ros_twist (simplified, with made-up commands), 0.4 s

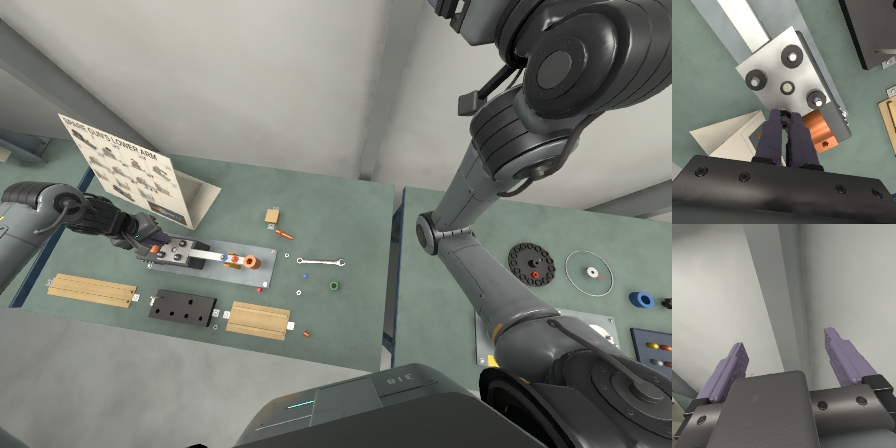R 538 -240 669, 99 0 -14, 0 -100 0, 94. L 488 475 153, 0 1 -100, -43 90 0, 12. Base. Camera 211 -11 821, 30 -7 -95, -21 -98 0

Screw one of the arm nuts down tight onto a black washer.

right_twist: {linear: {x: 0.000, y: 0.000, z: 0.000}, angular: {x: 0.00, y: 0.00, z: 0.00}}
right_gripper: {position: 0.094}
left_twist: {linear: {x: -0.001, y: -0.001, z: 0.000}, angular: {x: 0.02, y: 0.02, z: -2.19}}
left_gripper: {position: 0.000}
cmd_vel: {linear: {x: 0.000, y: 0.000}, angular: {z: 0.000}}
